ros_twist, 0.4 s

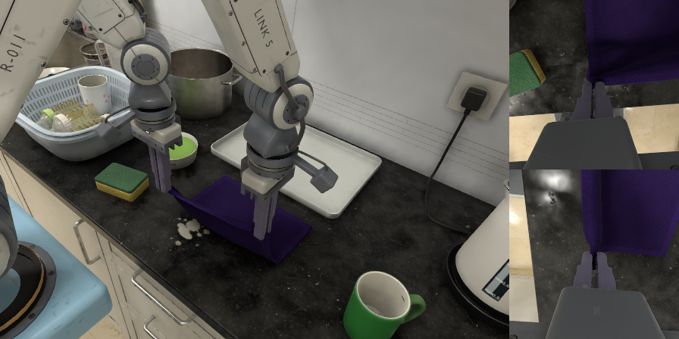R 614 -294 107, 0 0 -100, 100 0 0, 4. L 586 -87 101, 0 0 -100, 0 -100 0, 2. Camera 274 -501 561, 64 44 -64, 61 -79 7

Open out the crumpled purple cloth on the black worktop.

right_twist: {linear: {x: -0.090, y: 0.000, z: -0.129}, angular: {x: 0.00, y: 0.00, z: 0.00}}
right_gripper: {position: 0.000}
left_twist: {linear: {x: -0.097, y: -0.001, z: -0.118}, angular: {x: 0.00, y: 0.00, z: 0.00}}
left_gripper: {position: 0.004}
